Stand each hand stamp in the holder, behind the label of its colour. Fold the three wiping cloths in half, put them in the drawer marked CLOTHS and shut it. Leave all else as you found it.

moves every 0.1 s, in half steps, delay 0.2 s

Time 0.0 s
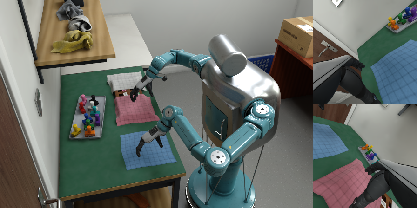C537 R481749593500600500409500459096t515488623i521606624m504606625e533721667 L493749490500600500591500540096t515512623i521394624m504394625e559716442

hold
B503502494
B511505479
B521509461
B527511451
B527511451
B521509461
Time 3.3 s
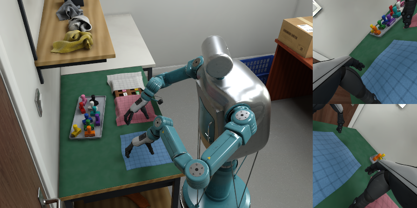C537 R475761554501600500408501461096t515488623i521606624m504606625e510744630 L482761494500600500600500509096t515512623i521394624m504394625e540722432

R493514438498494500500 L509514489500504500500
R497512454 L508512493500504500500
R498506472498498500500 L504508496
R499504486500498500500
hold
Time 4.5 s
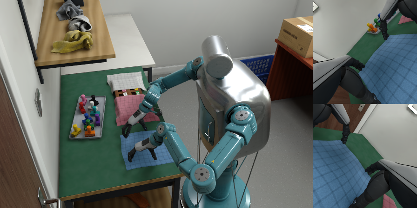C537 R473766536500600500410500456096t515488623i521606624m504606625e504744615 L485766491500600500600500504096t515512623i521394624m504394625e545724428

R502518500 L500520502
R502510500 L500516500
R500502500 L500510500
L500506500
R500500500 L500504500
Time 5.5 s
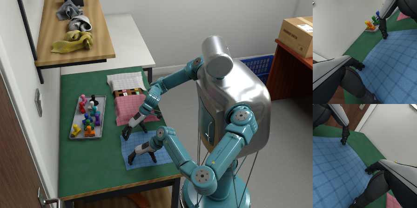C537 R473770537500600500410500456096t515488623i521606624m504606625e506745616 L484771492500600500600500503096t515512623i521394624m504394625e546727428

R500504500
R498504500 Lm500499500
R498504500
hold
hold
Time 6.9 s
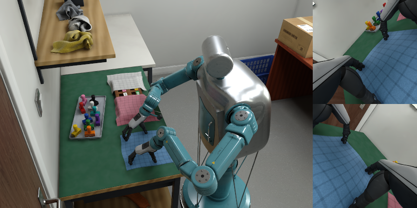C537 R473771537499600500410499456096t515488623i521606624m504607625e506746617 L484771492499600500600501503096t515512623i521394624m504394626e546727428

R483504493500500498500 L483506493
R473504490 L475504490m500496500
R463504485 L465504485m500494500
R457504483m500505500 L457506481
R453504481m500506500 L452506479
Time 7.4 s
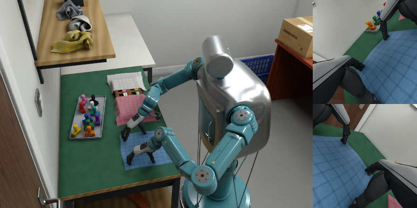C537 R471771535499600500410499456096t515488623i521606624m504602625e505745615 L482771491499600500600501503096t515512623i521394624m505396625e546727428

R451504482m500507500 L452506477m499494499
R449504482m500507499 L450506478m498494499
R451504482m500507499 L450504480m498494499
R450504480m500506499 L450504480
R450504480 L452504477
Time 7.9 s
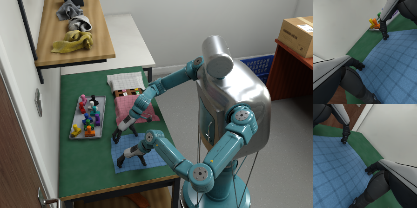C537 R459771531500600500410499456096t515488623i521606624m504605626e502742610 L470771486500600501600500503096t515512623i521394624m505394625e543726430

R451504482 L452504477
R451504482 L450504480
R453504481 L450506480m498497500
R452504479 L450506480
R451504482 L452506477m499497500
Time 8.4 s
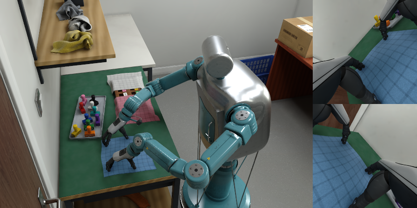C537 R447771526500600500410500456096t515488623i521606624m504608625e498738602 L458771481500600501600500503096t515512623i521394624m504392625e539724434

R451504482 L452506477m499497500
R453504481m499502500 L452506479
R452504479 L450506478
R450504480 L450506478m499497499
R451504482 L450506478
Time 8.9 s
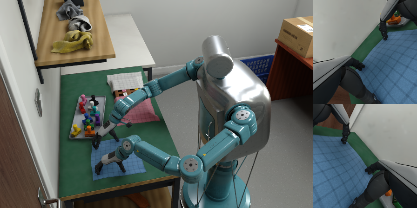C537 R435771521500600500410500456096t515488623i521606624m504607625e495733593 L446771476500600501600500503096t515512623i521394624m504393626e534723439

R453504481 L452506479
R453504481 L454506479
R457504483 L459506481m500496500
R463504487m500503499 L463506483
R471504490 L471506488
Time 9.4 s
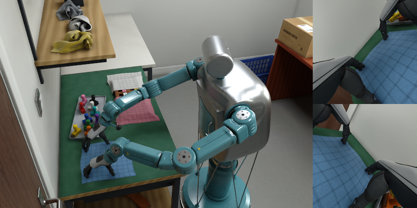C537 R423771516500600500410500456096t515488623i521606624m504606625e494724579 L434771471500600501600500503096t515512623i521394624m504394625e527721449

R479504491m501504499 L479506491
L489506493
L496506494
Rm500501500
hold
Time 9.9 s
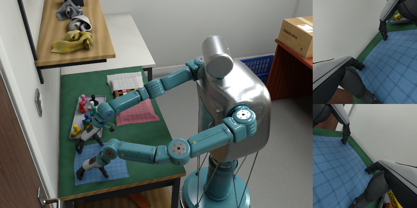C537 R416771513500600500410500456096t515488623i521606624m504608625e497713564 L428771468500600501600500503096t515512623i521394624m505394625e523718457

Rm500501501 Lm498497500
Rm500501501
Rm500501501
Rm500501500
R498502502m500501500e503492492 L500504498
R498492500e498498504 L502496498m499498499
R502482500m499501500e488510529 L502486498500498498500
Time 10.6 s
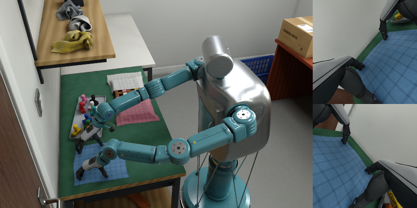C537 R416771513499600500410499456096t515488623i521606624m505607626e498713563 L427771468499600501600501503096t515512623i521394624m504393625e523718457

R506470506m499499500e480518554 L506470498m500500499
R513462509e476512562 L514458497498500498500m501502501
R525466518500502498500e476514578 L524460492m501502501
R538474531500504498500e479520592 L535466489
R552484546500506498500e485526601 L549472484500504500500
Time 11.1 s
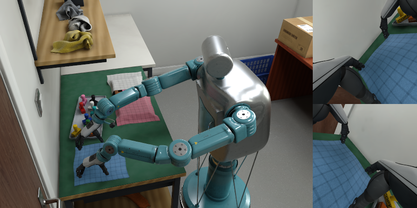C537 R418764514500600500410500456096t515488623i521606624m504607626e494715572 L429765468501600500600499503096t515512623i521394624m504392625e524716453

R560490556500506500500 L559476482m500501500
R567496561500508500500 L563480479502506498500
R567496563500508498500 L565480479502506498500
R567494563500508498500 L567480479
R567494561500506498500 L567480479500504500500
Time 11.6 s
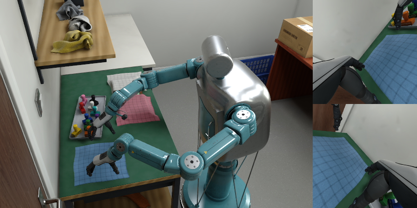C537 R432761528499600500408499462096t515488623i521606624m504607626e491721598 L443758463501600500600499500096t515512623i521394624m504394625e533716437

R567494563500506498500 L565480479500506500500
R567494563502508498500 L565480479500506498500
R567494563502508498500 L565480479502506498500
R567494561500508500500e527508564 L567480477502506498500
R567494561500508500500e531508564 L567480477e555482460
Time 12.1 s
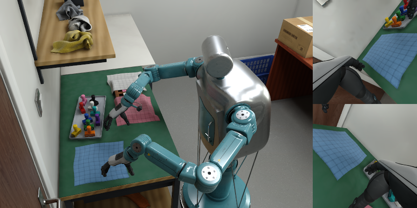C537 R450760545500600500405500468096t515488623i521606624m504607626e495724620 L461752458500600499600500496096t515512623i521394624m504394625e547716423

R565494561500508498500 L565480479500504498500
R561496560500506498500 L559480482500504498500
R556502554500506498500 L553484482500504500500
R545512545 L543490483500504500500
R535520534502502500500 L533494486
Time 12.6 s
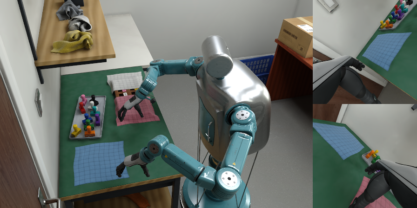C537 R468759561500600500403500474096t515488623i521606624m504607626e503725637 L478747452501600500600499492096t515512623i521394624m504394625e562712413

R524520524 L521498490
R517518517 L512500493
R511514509 L506500496
hold
R500502502
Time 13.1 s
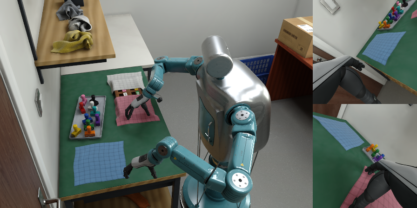C537 R475763568500600500403500476096t515488623i521606624m504607626e510724646 L485746449500600500600499490096t515512623i521394624m504394625e570711410

L500500500
hold
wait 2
R500502500
R500504500
R500510500
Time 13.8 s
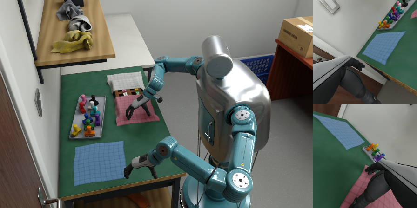C537 R476764569500600500403500476096t515488623i521606624m504607626e511725647 L485746449501600500600499490096t515512623i521394624m504394625e570711410

R500516502
R498520502
R498522504
R500518504
R500512504
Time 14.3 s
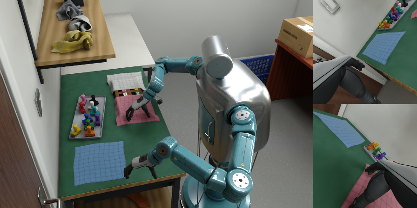C537 R475767569500600500403500476096t515488623i521606624m504607626e511726647 L485746449501600500600499490096t515512623i521394624m504394625e570711410

R500506502498500500500
R500506500
R500506500
hold
R500504500
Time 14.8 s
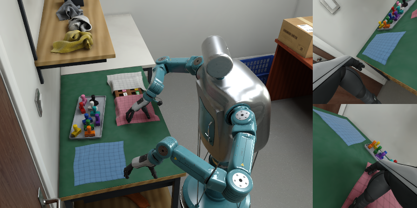C537 R475770570500600500403500476096t515488623i521606624m504607626e513726648 L485746449501600500600499490096t515512623i521394624m504394625e570711410

R500504500
R500504500
hold
R500502500
Rm501499500
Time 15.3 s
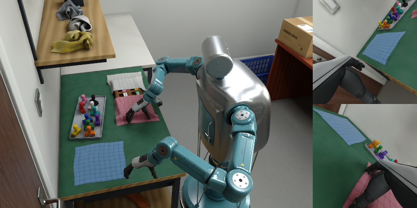C537 R475771570500600500403500476096t515488623i521606624m504607626e513727648 L485746449501600500600499490096t515512623i521394624m504394625e570711410

R500502500
Rm501499499
R500502500
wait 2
R500502500
Rm500499501
hold
R500504498
R502504496
R503504492
R507504483m501500501
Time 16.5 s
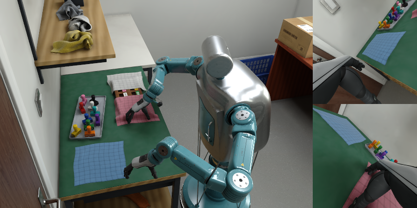C537 R475771569499600500403499476096t515488623i521606624m504606625e513727648 L485746449501600500600499490096t515512623i521394624m504394625e570711410

R510504471500500498500
R513504463m503499501
R515504457
R515504455
R517504453
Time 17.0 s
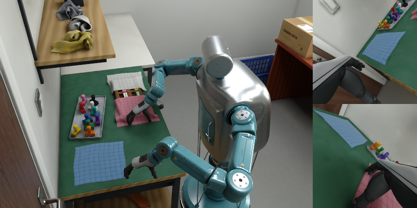C537 R477771564499600500403499477096t515488623i521606624m503608625e510730644 L485746449501600500600499490096t515512623i521394624m504394625e570711410

R516504451m503497500
R516504451
R517504453m504497500
R517504453m503497501
R517504453
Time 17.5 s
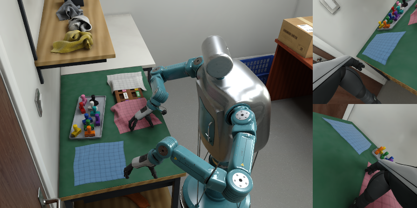C537 R481771552499600500403499477096t515488623i521606624m504607625e505735632 L485746449501600499600499490096t515512623i521394624m504394625e570711410

R516504451
R516504451
R518504451
R517504453
R517504453
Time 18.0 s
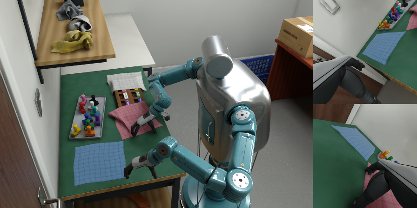C537 R485771540499600500403499477096t515488623i521606624m504607625e501738619 L485746449501600499600499490096t515512623i521394624m504394625e570711410

R516504451
R518504451
R516502451
R517504453m502497501
R517504453
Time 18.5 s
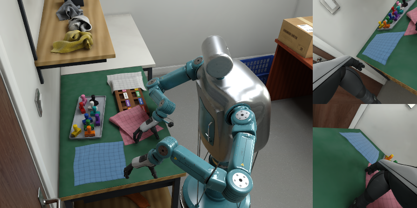C537 R489771528499600500403499477096t515488623i521606624m504607625e499740606 L485746449501600499600499490096t515512623i521394624m504394625e570711410

R517504453
R515504455
R513504461
R512504469
R508504477
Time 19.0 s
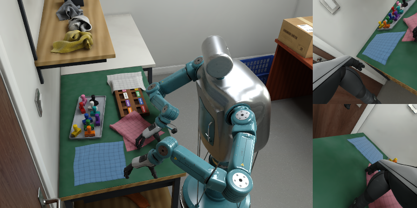C537 R492771517499600500403499477096t515488623i521606624m504606625e499740593 L485746449501600499600499490096t515512623i521394624m504394625e570711410

R507502485
hold
hold
hold
Rm502497500
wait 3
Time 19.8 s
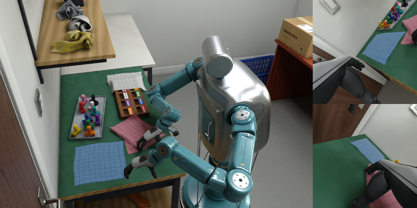C537 R494771513499600500403499477096t515488623i521606624m505606625e500740588 L485746449501600500600499490096t515512623i521394624m504394625e570711410

hold
hold
Rm501498501
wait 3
R500500498e494488500
R500494500500498498500e488480501
R500486500500496498500e486476503
R500474502500494498500m499501500e482466503
R500468506500494498500e476456508
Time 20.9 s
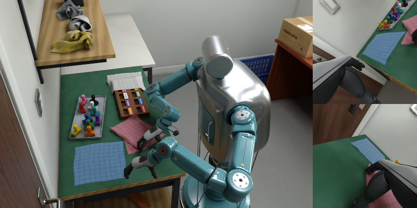C537 R494771513500600500403500476096t515488623i521606624m506605626e499738588 L485746449501600500600499490096t515512623i521394624m504394625e570711410

R501468512500490498500e475454518
R499474520500484500500m499501499e476454532
R500484530500476500500e480454550
R501492538500472500500e485458563
R501498542500470500500e493470573
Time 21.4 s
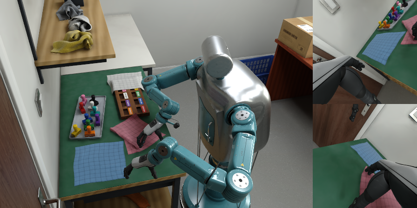C537 R494763516500600500406500466096t515488623i521606624m504606625e493727592 L485746449501600500600499490096t515512623i521394624m504394625e570711410

R499500544498468500500
R499502544498468500500
R501504542500472500500
R500510532500478500500
R500516522500484500500
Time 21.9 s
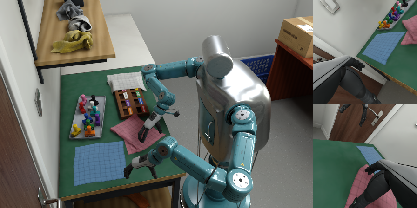C537 R494763528500600499419499441096t515488623i521606624m504606625e492720611 L485746449501600500600499490096t515512623i521394624m504394625e570710410

R501524514500490500500
R500526506
R500522502
R500518500500500500500
hold
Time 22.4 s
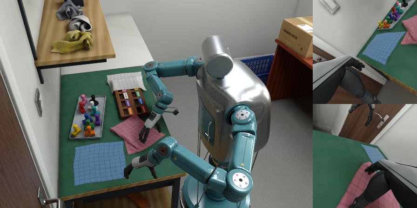C537 R494768532500600499426499433096t515488623i521606624m504606625e494721621 L485746449501600500600499490096t515512623i521394624m504394625e570710410

R500504500
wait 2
R500502500
R498506500
R498510500500502502500
R500510500
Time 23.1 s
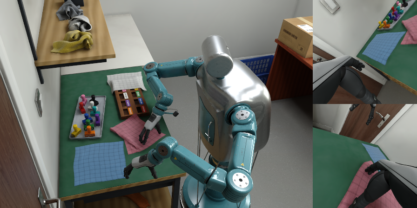C537 R494770532500600499426499432096t515488623i521606624m504606625e495722621 L485746449501600500600499490096t515512623i521394624m504394625e570710410

R500508500
R500508500
hold
R500508502500500500500
Rm501501501
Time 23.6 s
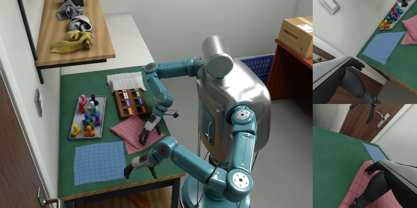C537 R494772532499600499426498433096t515487623i521606624m504606625e495723621 L485746449501600500600499490096t515512623i521394624m504394625e570710410

hold
R500506502
Rt501501500
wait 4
Rm500502500
hold
Rt501502501
hold
Rt501503501
hold
R502506500
Rt501502500m499502499
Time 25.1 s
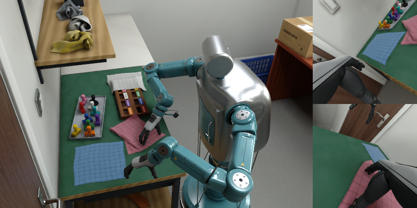C537 R494772532498600498426498433096t515488623i521606624m504606626e495723621 L485746449501600500600499490096t515512623i521394624m504394625e570710410

R502506498500502500500t501503500
R504506496500504500500
R506506494500508498500t502504501m500501500
R507504489500512498500t503504501
R511506487500516500500
R515506485500518500500m501500501
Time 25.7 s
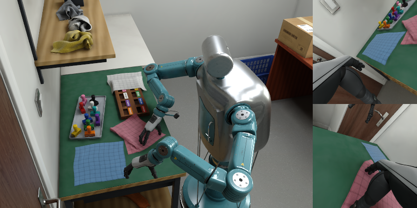C537 R495772532499600499423498436096t513489622i521606624m503607625e495724620 L485746449501600500600499490096t515512623i521394624m504394625e570710410

R517506485500518500500t505502501m502499501
R515506485500518500500
R515506485500518498500t507501501m502497501
R515506483500518498500t508501501
R515506483500520500500t508501500m502496501
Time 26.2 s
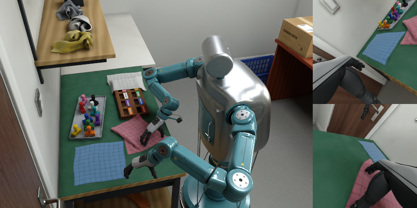C537 R497772528498600499414498449096t512491623i521606624m504609625e494727611 L485746449501600500600499490096t515512623i521394624m504394625e570710410

R515506483500520500500m502495501
R513506483500518500500m502495501
R513506483498518500500t506501500m501494500
R513506481498518498500
R511506481500518498500m500495501
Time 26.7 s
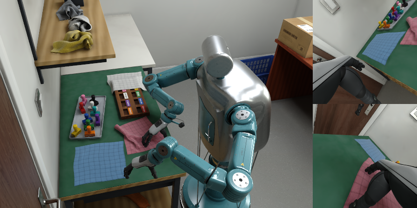C537 R500772525498600500407498464096t515491623i521606624m505608625e494731601 L485746449501600500600499490096t515512623i521394624m504394625e570710410

R511506479500516500500
R512506477500512500500m501496501
R512506473500508500500t502500500
R510506471500506500500
R508506473
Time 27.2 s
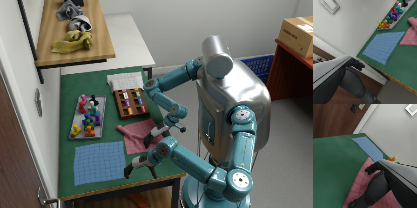C537 R502772520498600500403498477096t518491623i521606624m504605625e496733592 L485746449501600499600499490096t515512623i521394624m504394625e570710410

R508506477m502499501
R507506481t503501501
R505506488
R503506492m502500500
Rm502500500
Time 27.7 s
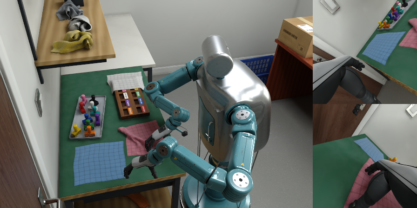C537 R504772515497600500402498479096t516491623i521606624m504605626e497733585 L485746449501600500600499490096t515512623i521394624m504394625e570710410

Rt505501500
Rm502500500
Rm501501500
hold
hold
hold
Rt505500500
Rm501501500
hold
hold
Rm501502500
hold
Rt505500500
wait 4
Rm501502500
hold
hold
hold
Rm500502500
hold
Rm500503500
hold
hold
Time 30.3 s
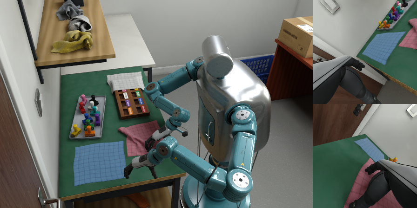C537 R504772514498600500402498479096t516492622i521606624m504607625e497733584 L485746449501600500600499490096t515512623i521394624m504394625e570710410

Rt503501500m501502500
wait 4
R500504498
R500502498e494490498
R500492498e490480497
R498480500500500498500t502500500e488472497
R498466504t499498501m500499500e484462497
R497456508t497496501e480450501
R491458519e479446514
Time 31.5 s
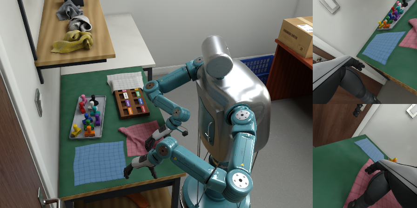C537 R504770514498600500402498479096t519492622i521606624m505608625e496730583 L485746449501600500600499490096t515512623i521394624m504394625e570711410

R486464533500498500500t498498500e478446534
R480478554500494500500e476442562
R473488570500492498500t499500500e478436584
R468496581500494498500e487442601 L500500500
R466498585500494500500
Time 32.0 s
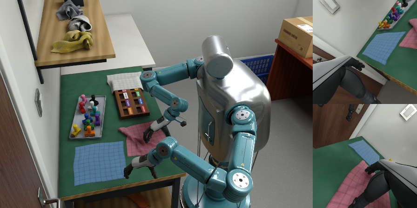C537 R501760521498600499403498477096t516488623i521606624m505607625e490716590 L485746449501600500600499490096t515512623i521394624m504394625e570710410

R466498587500492500500
R466498587500492500500
R466498585500492500500
R468500581502494500500
R471506570502494500500e545500593
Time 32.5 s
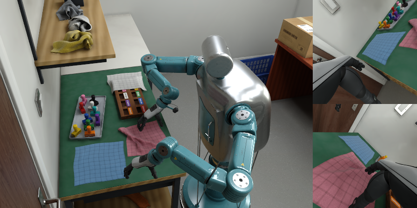C537 R493759543499600499404498471096t515488623i521606624m505607625e491707620 L485746449501600500600499490096t515512623i521394624m504394625e570710410

R476512558e544508575
R483516539500498500500
R489514521
R495512508
hold
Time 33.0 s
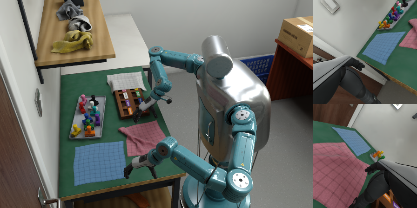C537 R486761560499600499406499466096t515488623i521606624m505607625e502706642 L485745449501600500600499490096t515512623i521394624m504394625e570710410

hold
hold
R500502500
R500506500
R500512500
R500520498
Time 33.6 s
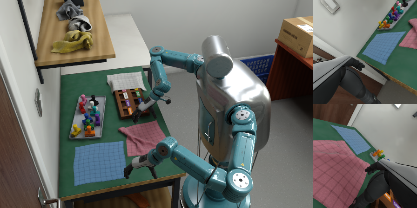C537 R485763561499600499406499466096t515488623i521606624m505607625e503707643 L485746449501600500600499490096t515512623i521394624m504394625e570710410

R500526496
R500530496
R502530496
R502528498
R500522498
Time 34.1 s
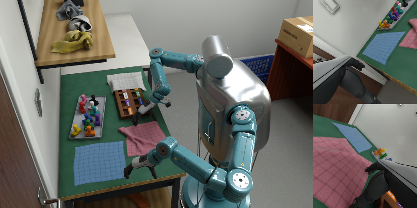C537 R485768560499600499406499466096t515488623i521606624m505607625e502710642 L485746449501600500600499490096t515512623i521394624m504394625e570710410

R500516498
hold
R502510502
R502508502t501502501
R502506502
